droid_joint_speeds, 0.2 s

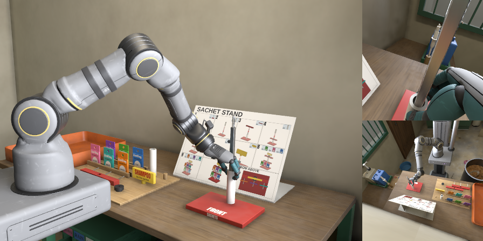R joints 47 53 42 99 76 -58 -17, 553 -216 114, 47 -7 -88, -15 -99 0, 20, tips 13 21 105, 18 53 106, 3 54 105. Torso joints 590. Base. Camera -361 -738 481, 77 61 -19, 62 -78 1

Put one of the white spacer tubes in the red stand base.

[0.00, 0.00, 0.00, 0.00, 0.00, 0.00, 0.00, 0.93, 0.000, 0.000, 0.000, 0.000, 0.000, 0.000, 0.000, 0.000, 0.000, 0.000, 0.000, 0.000, 0.00]
